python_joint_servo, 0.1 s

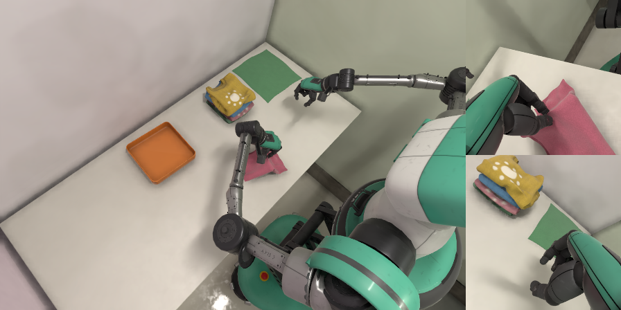R joints 84 86 -98 116 53 -44 47, 469 -353 129, 0 0 -100, 100 0 0, 17, tips 15 24 124, 15 70 126, 6 43 74, -10 40 66, -21 39 60. L joints 58 13 -67 79 85 -79 -67, 410 -77 79, 1 2 -100, 52 86 2, 0, tips 15 -41 125, 16 -55 127, 6 -45 63, -10 -43 56, -22 -42 51. Torso joints 278. Base. Camera 231 420 992, 26 -39 -88, -71 -69 10
right.servo_j([1.466, 1.495, -1.713, 2.033, 0.921, -0.774, 0.823])
right.gripper.move(0.017)
right.move_thumb(0.015, 0.024, 0.124)
right.move_index(0.015, 0.070, 0.126)
right.move_middle(0.006, 0.043, 0.074)
right.move_ring(-0.010, 0.040, 0.066)
right.move_little(-0.021, 0.039, 0.060)
left.servo_j([1.015, 0.234, -1.170, 1.374, 1.485, -1.371, -1.166])
left.gripper.move(0.000)
left.move_thumb(0.015, -0.041, 0.125)
left.move_index(0.016, -0.055, 0.127)
left.move_middle(0.006, -0.045, 0.063)
left.move_ring(-0.010, -0.043, 0.056)
left.move_little(-0.022, -0.042, 0.051)
torso.move(0.278)
base.move(0.000, 0.000, 0.000)

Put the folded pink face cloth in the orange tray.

left.servo_j([1.033, 0.242, -1.155, 1.398, 1.497, -1.398, -1.142])
left.move_thumb(0.019, -0.075, 0.108)
left.move_index(0.023, -0.021, 0.109)
left.move_ring(-0.011, -0.043, 0.056)
left.move_little(-0.021, -0.041, 0.051)
